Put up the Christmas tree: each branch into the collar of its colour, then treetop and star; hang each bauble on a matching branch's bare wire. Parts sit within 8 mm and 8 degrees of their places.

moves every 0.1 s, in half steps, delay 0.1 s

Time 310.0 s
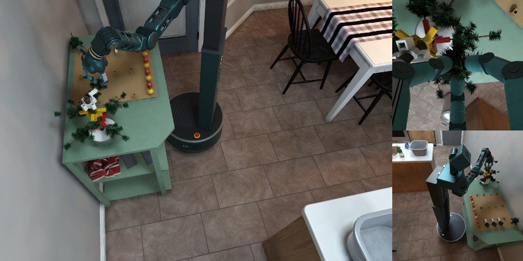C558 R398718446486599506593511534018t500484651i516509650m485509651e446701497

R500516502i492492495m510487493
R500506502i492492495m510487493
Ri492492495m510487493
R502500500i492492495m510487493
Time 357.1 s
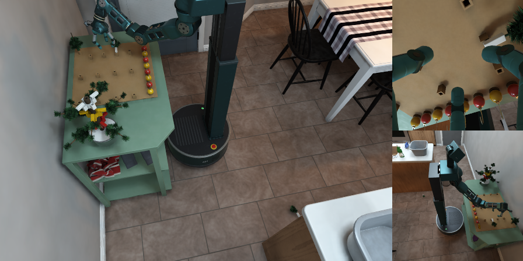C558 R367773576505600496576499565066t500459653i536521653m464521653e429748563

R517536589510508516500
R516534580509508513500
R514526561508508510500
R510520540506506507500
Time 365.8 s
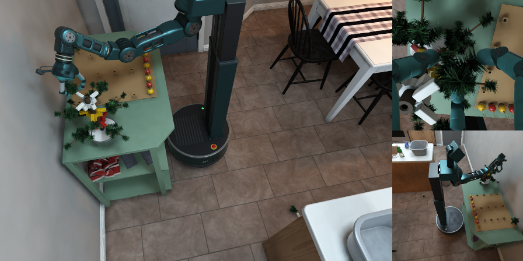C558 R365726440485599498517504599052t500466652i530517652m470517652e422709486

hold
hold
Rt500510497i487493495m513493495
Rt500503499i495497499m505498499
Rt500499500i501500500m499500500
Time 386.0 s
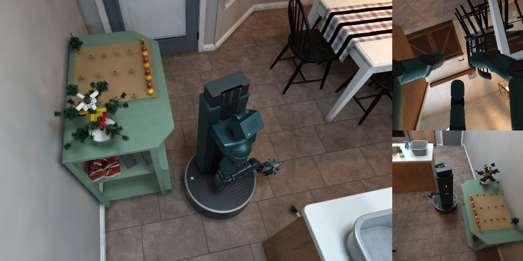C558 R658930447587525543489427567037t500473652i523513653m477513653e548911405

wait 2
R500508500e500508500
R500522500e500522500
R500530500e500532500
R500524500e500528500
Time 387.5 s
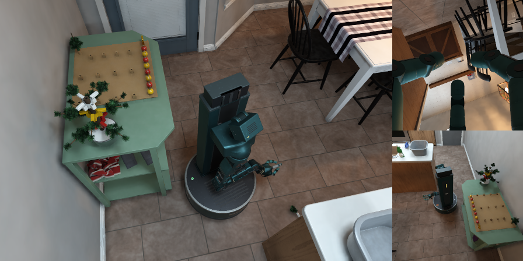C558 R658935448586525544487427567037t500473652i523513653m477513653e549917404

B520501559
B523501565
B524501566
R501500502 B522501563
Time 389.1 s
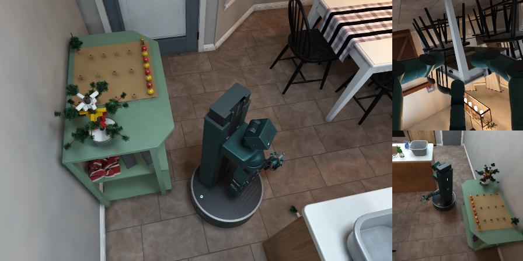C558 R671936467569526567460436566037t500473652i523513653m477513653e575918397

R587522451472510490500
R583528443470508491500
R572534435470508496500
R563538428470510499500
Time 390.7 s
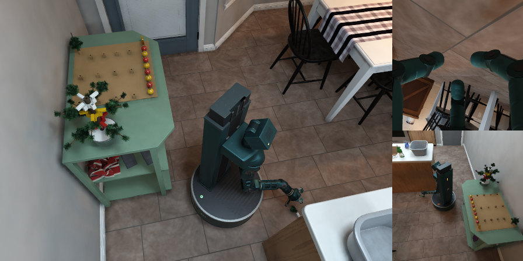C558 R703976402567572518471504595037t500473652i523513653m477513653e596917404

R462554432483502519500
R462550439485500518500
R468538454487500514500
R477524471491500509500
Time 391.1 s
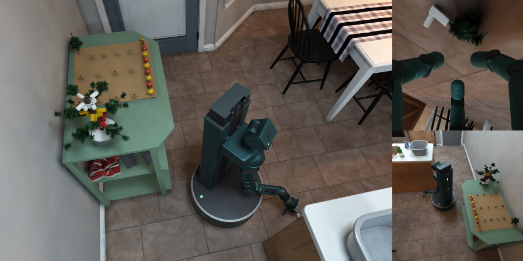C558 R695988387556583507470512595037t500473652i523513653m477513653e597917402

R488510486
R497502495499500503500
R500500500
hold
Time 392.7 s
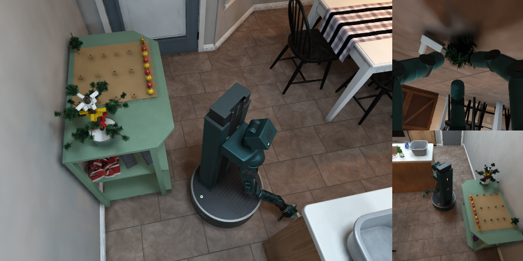C558 R693997382561575524477487596037t500473652i523513653m477513653e599916398

R509514504506502499500
R510514506
R509512504
R509510504
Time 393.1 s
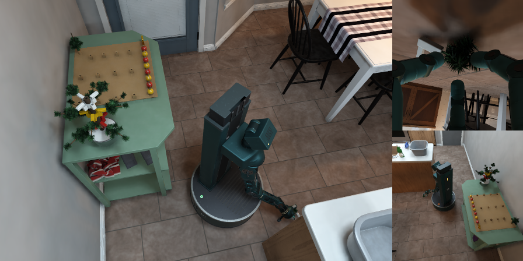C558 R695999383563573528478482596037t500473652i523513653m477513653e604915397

R507508505
R504506503
R504504500
hold
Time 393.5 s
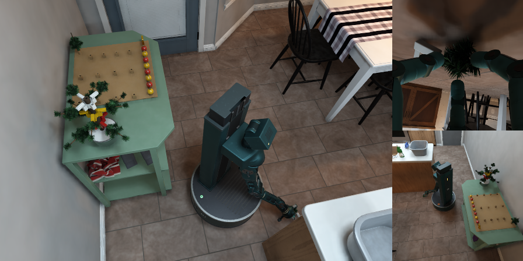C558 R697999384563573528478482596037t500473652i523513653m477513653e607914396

hold
hold
Rt500504500i495497500m504497500
hold
Rt500504500i495497500m505497500
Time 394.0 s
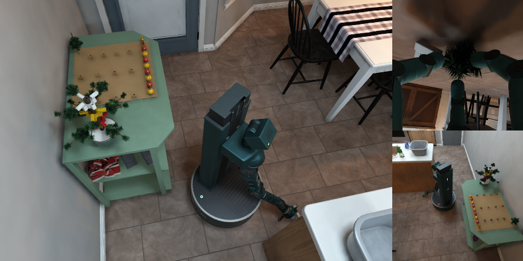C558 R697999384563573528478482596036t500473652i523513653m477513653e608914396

Rt500504500i495497500m505497500
Rt500504500i495497500m505497500
Rt500504500i495497500m501500500
Rt500504500i497498499
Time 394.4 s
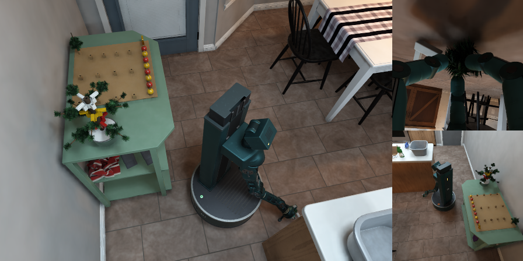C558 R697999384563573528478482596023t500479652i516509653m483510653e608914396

Rt500502500i499500499
Rt500503498i493496496m509495496
Rt500506496i489494494m514492493
Rt500508496i487493493m515492493
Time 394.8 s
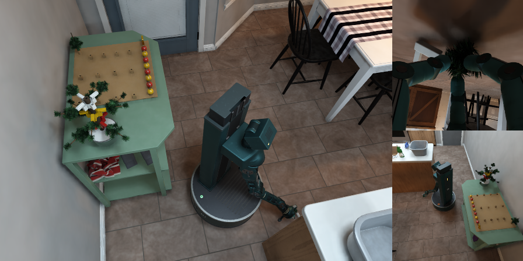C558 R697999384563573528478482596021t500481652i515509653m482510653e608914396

hold
R500498500i487493494
R500494500
R499490498t500508497m514492493
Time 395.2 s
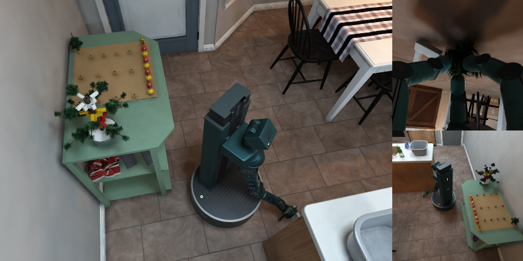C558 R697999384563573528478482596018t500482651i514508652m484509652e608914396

R500486496i487493493
R503480494i486493492m515492492
R505476493i486493492
R503474494t500508496i485493492m516491492
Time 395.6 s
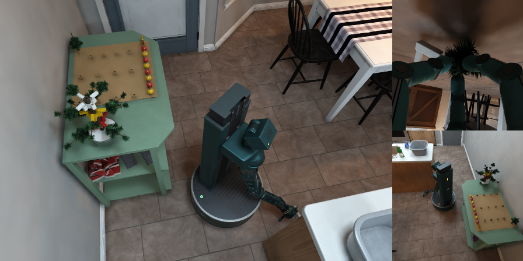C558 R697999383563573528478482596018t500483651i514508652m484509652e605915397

R503472494t500509496i485493492
R503472494i485492492
R503474494i485492492m517491491
R503482494i484492492
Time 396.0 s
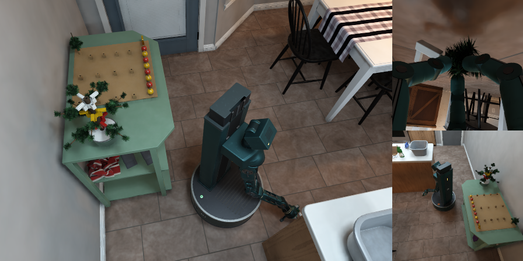C558 R698993381563573528478482596018t500483651i514508652m484509653e602916397

R503492496i484492491
R500498500t500510495i484492491m517490490
Ri483492490m518490490
Ri483492490m518490490
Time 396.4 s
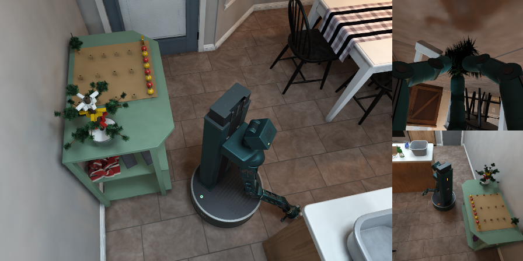C558 R698990381563573528478482596017t500483651i514508652m484509653e601916397

R499492498502504495500i483492491m518490490
R497478495505514488500i483492491m518490490
R492456490511528478500i483492491m518490490
R489430488513536465500i483492491m518490490
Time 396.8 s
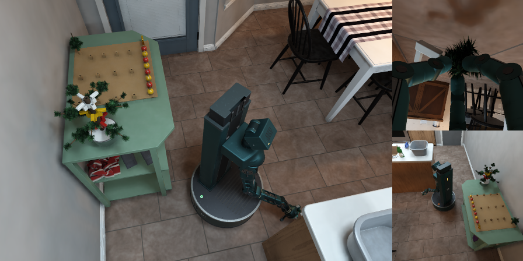C558 R698987380569568525485480597017t500483651i514508652m484509653e599917398

R482414485512538459500i483492491m518490490
R480404484508536457500i483492491m518490490
R475400484502532458500i483492491m518490490
R471400482495526462500i483492491m518490490
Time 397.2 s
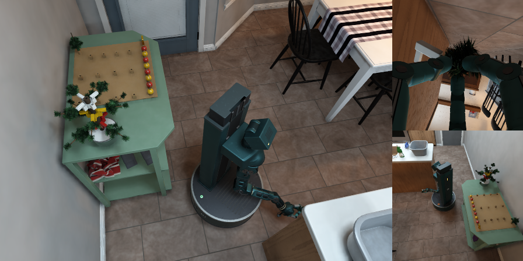C558 R695967376590543507505475597017t500483651i514508652m484509653e584918402

R469402481490522465500i483493491m518490490
R468404479483522466500i483493491
R468404479478520469500i483493491
R468402479474518469500i482493491
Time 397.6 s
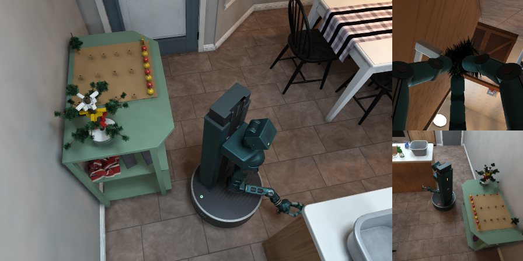C558 R688945371598518488516482597017t500483651i514508652m484509653e571918404

R466404480472516470500i482493491m519490490
R465404483470516471500i482493491m519490490
R465406483469518474500i482493490m519490490
R463406484468520475500i482493490m519491489
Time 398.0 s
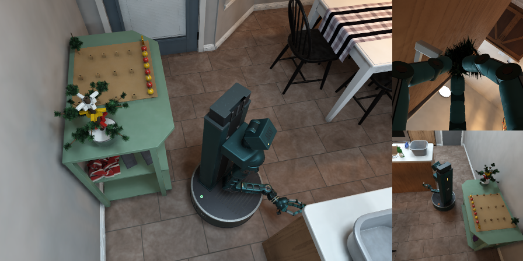C558 R680923366596493474526498597017t500483651i514508653m484509653e564917404

R459408484469522474500t500509496i482493490m519491489
R454408482469522474500i482493490m519491489
R451412482471524473500i482493490m519491489
R447416479476526472500i482493490m519491489
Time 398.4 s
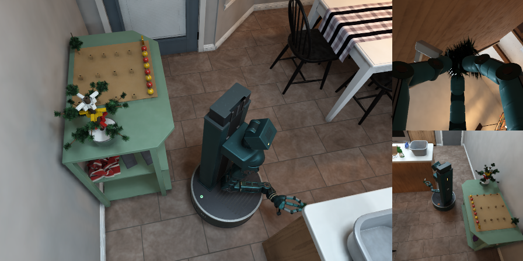C558 R670902362588469464542513590017t500483651i514508652m484509653e562916404

R442420477477528471500i482493490m519491489
R435424474480530472500i482493490m518491490
R433430473484532472500i482494490m518491490
R427436472486534471500i482494490m519491489
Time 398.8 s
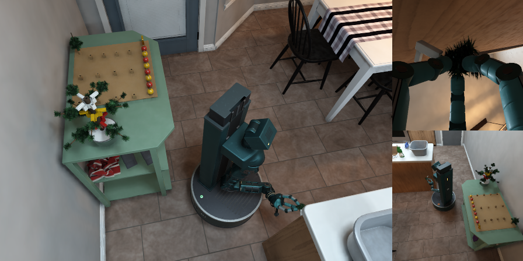C558 R656884357570446454563516576017t500483651i513508652m484509653e561916405

R422442470488534470500i482494490m519491489
R418448468492534470500i482494490m519491489
R415454467497534470500i482494491m518491490
R414462468499534469500i482494491m518491490
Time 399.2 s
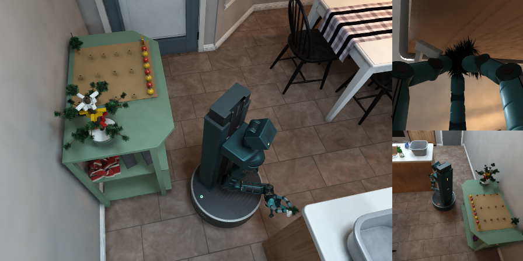C558 R638871350543429444582505556017t500483651i513508652m484509653e563916406

R411468467499532466500i482494490m519491489
R410472465500530463500i482494490m519491489
R407476465502528462500i482494490m519491489
R405480466503526460500i482494490m519491489
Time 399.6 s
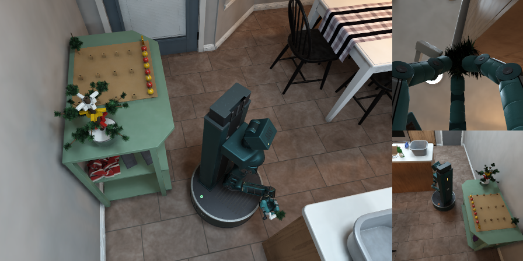C558 R617864342509422438592482536017t500483651i513508652m484509653e567917408

R405484466501522456500i482494490m519491489
R407486465497516454500i482494490m519491489
R406486463492508449500i482494490m519491489
R407482460485500444500i482494490m519491489
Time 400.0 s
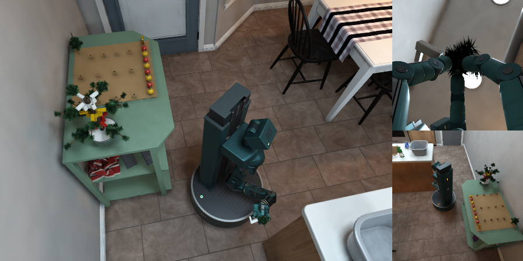C558 R595860335475424440585453523017t500483651i513508652m484509653e572918408

R409480459479494441500i482494490m519491489
R411478463471492440500i482494490m519491489
R412476464466490443500i482494490m519491489
R411474463464490447500i482494490m519491489
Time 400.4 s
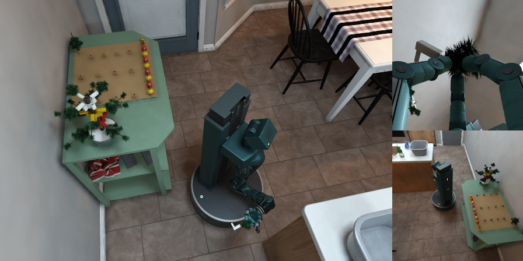C558 R574856327445432452557427538017t500483651i513508652m484509653e579918405

R409474464466494450500i482494490m519491489
R405476466472500458500i482494490m519491489
R405480466482504467500i482495490m519491489
R410484465493508474500i482495490m519491489
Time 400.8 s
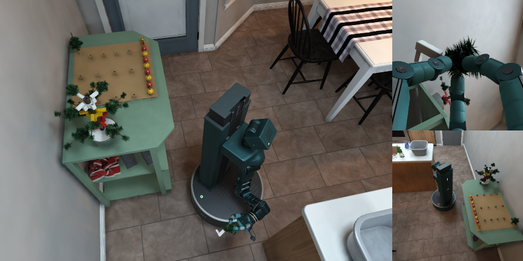C558 R552851320424444466531424557017t500483651i513508652m484509653e585918394

R425488473499508482500i482495490m519491489
R446490482499504489500i482495490m519491489
R468494488499500494500i482495490m519491489
Ri482495490m519491489
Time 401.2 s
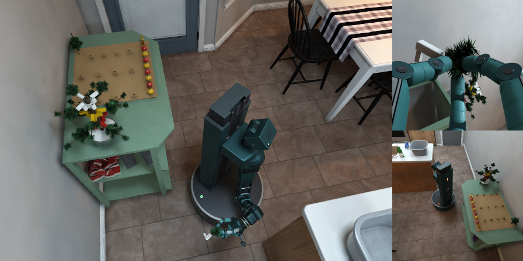C558 R537849315417453472525422557017t500483651i513508652m484509652e585916381

Ri482495490m519491489
Ri482495491m519491489
Ri482495491m519491489
R500498500i482495491m519491489
R500492500t499508496i482495491m519491489e500492500
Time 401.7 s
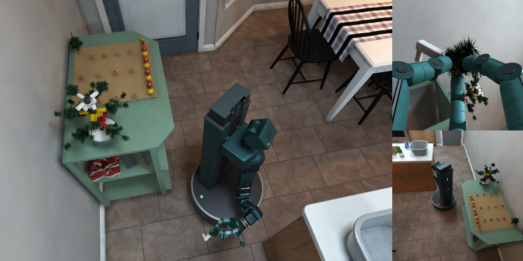C558 R537849315416453471524422557017t500483651i514508652m484509652e584915380

R500482500i482495491m519491489e500482500
R500472500i482495491m519491489e500472500
R500464500i482495491m519491489e500464500
R500458500i482495491m519491489e499458498
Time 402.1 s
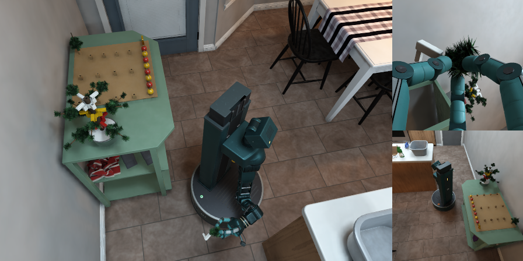C558 R537844315416453471524422557017t500483651i514508652m484509652e584912380

R500452500i482495491m519491489e501456493
R500450500i482495491m519491489e501456490
R500454500i482495491m519491489e500458496
R500458500i482495491m519491489e499458498
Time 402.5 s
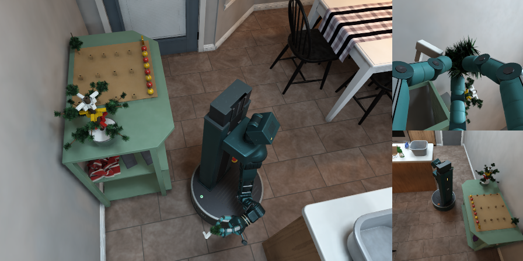C558 R537834314416453471524422557017t500483651i514508652m484509652e584903378

R500462500i482495491m519491489e499460503
R500460500i482495491m519491489e501460502
R500458500i482495491m519491489e500460500
R500460500i482495491m519491489e500460500
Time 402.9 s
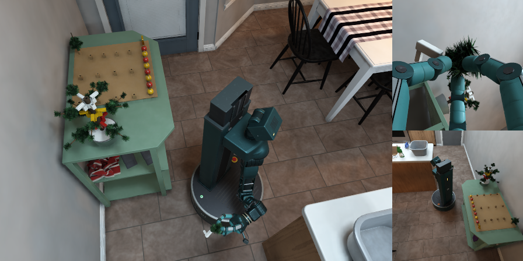C558 R537825314416453471524422557017t500483651i514508652m484509652e584894378

R500462500i482495491m519491489e499462503
R500460500i482495491m519491489e500460500
R500460500i482495491m519491489e500460500
R500462500i482495491m519491489e499460503
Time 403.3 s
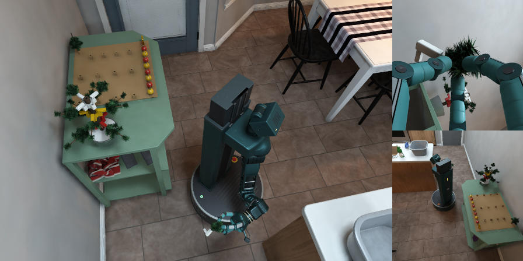C558 R537816314416453471524422557017t500483651i514508652m484509652e584885378

R500460500t499508497i482495491m519491489e501460502
R500458500i482496491m519491489e500458500
R500456500i482496491m519491489e500458500
R500458500i482496491m520491488e500458500
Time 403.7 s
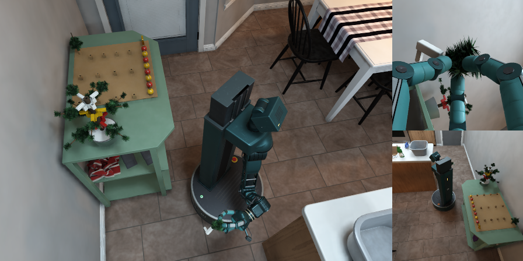C558 R537807314416453471524422557017t500483651i514508652m484509652e584876378

R500460500i482496491m520491488e500460500
R500460500i482496491m519491489e500460500
R500462500i482496491m519491489e499460503
R500460500i482496491m519491489e501460502
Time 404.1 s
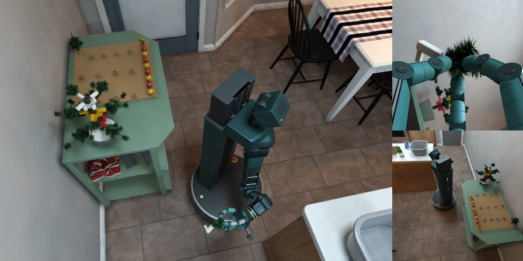C558 R537798314416453471524422557017t500483652i514508652m485509652e584867378

R500460500i482496491m519491489e501460502
R501460502i482496491m519491489e501460502
R501460502i482496491m519491489e501460502
R500464500i482496491m519491489e500460504
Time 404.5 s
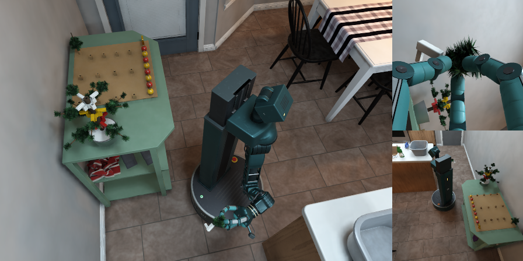C558 R537789315416453471524422557017t500483652i514508652m485509652e584858378

R500472500i482496491m519491489e498464513
R500482500i482496491m519491489e499476510
Ri482496491m519491489
Ri482496491m519491489
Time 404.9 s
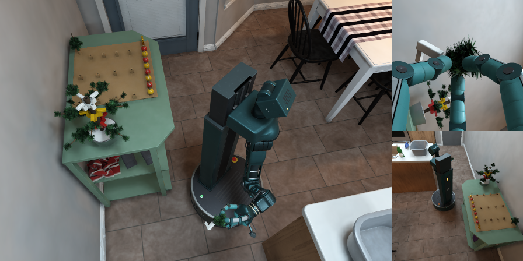C558 R537784315416453471524422557017t500483652i514508652m485509652e584850380

Ri482496491m519491489
Ri482496491m519491489
Ri482496492m519491489
R500498500i482496492m519491489
R500496500t499508496i482496491m519491489
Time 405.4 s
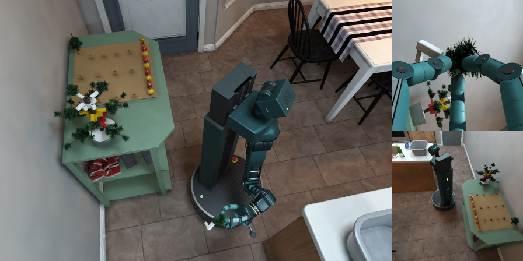C558 R537784315416453471524422557017t500483652i514508652m485509652e584850380

R500488500i482496491m519491489e500488500
R500478500i482496491m519491489e501478502
R500472500i482496491m519491489e499470503
R500466500i482496491m519491489e500464500
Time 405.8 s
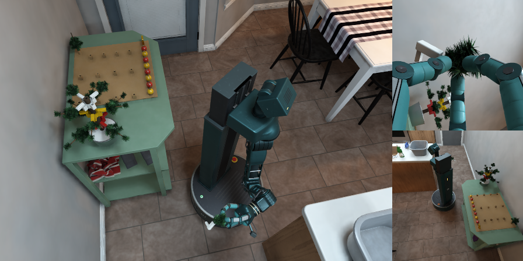C558 R537781314416453471524422557017t500483651i514508652m485509652e584848380

R500456500i482496491m519491489e500460496
R500448500i482496491m519491489e500456488
R500450500i482496491m519491489e501456490
R500456500i482496491m519491489e501458497
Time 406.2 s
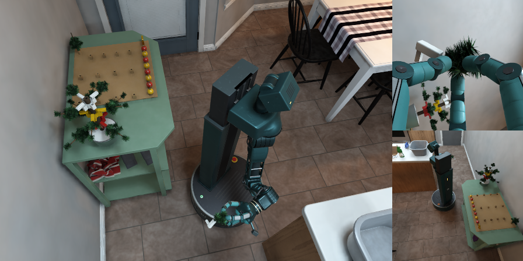C558 R537772314416453471524422557017t500483651i514508652m485509652e584839379

R500460500i482496491m519491489e499460503
R500460500t499508497i482496491m519491489e499460503
R500458500t499508497i482496491m520491489e500458500
R500458500i482496491m520491489e500458500
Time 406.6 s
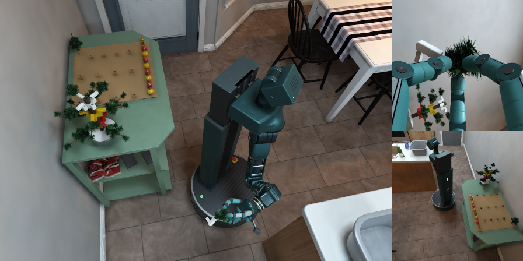C558 R537763314416453471524422557017t500483651i514508652m485509652e584830378

R500456500t499508496i482496491m519491489e500458500
R501458502t499508496i482496491m519491489e499458503
R501458502t499508496i482496491m519491489e501458502
R500458500i482496491m520491489e500458500
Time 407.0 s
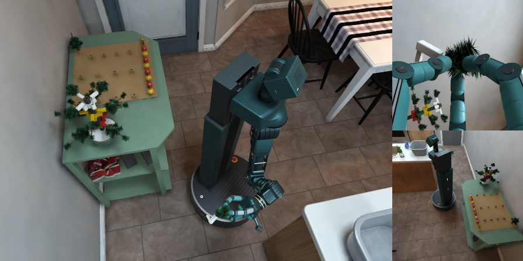C558 R537753314416453471524422557017t500483651i514508652m485509652e584821378

R500460500i482496491m520491489e500458500
R500458500i482496491m520491489e500460500
R500456500i482496491m520491489e501458497
R500460500t499508497i482496491m520491489e500458500
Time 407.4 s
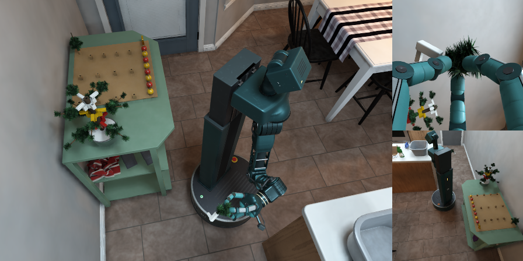C558 R537744314416453471524422557017t500483651i514508652m485509652e584812378

R500462500t499508497i482496491m520491489e499460503
R500462500i482496491m520491489e499460503
R500458500t499508496i482496491m520491489e500460500
R500458500t499508496i482496491m520491489e501458497
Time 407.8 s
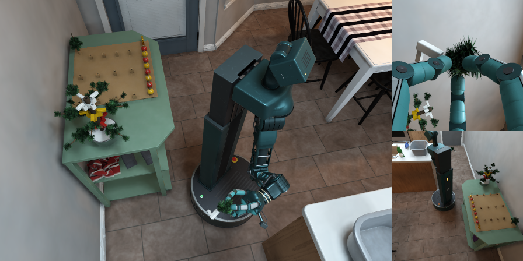C558 R537735314416453471524422557017t500483652i514508652m485509652e584803378

R500458500t499508496i482496491m520491489e500460500
R500460500i482496491m520492489e501460502
R500460500i482496491m520492489e500460500
R500462500i481496491m520492489e499460503
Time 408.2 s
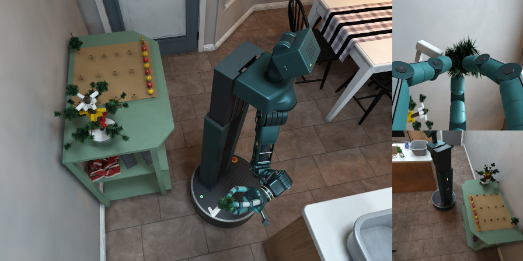C558 R537726314416453471524422557017t500483651i514508652m485509652e584794378

R500468500t499508497i481496491m520492489e499462510
R500476500t499508497i482496491m520492489e498468513
R500486500i482496491m520492489e499482507
Rt499508496i482496491m520492489
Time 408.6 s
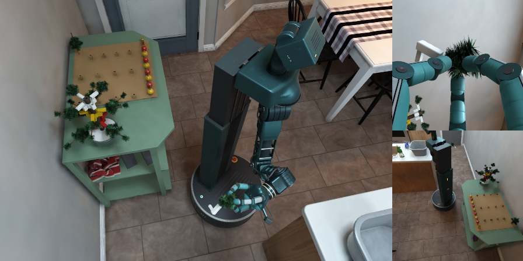C558 R537719314416453471524422557017t500483652i514508652m485509652e584786380

Rt499508496i482496491m520492489
Rt499508496i482496491m520492489
Ri481496491m520492489
Ri481496491m520492489
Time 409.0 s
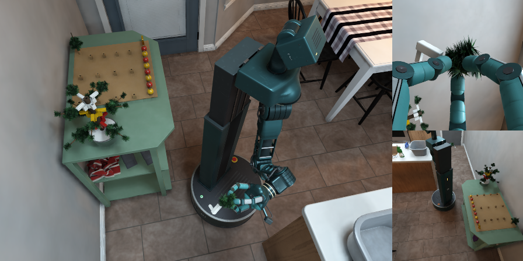C558 R537719314417453471524422557017t500483651i514508652m485509652e584785380

Ri481497491m520492489 B500500498
Ri481497491m520492489 B500500492
Rt499508497i481497491m520492489 B501500482
Rt499508497i481497491m520492489 B501500470
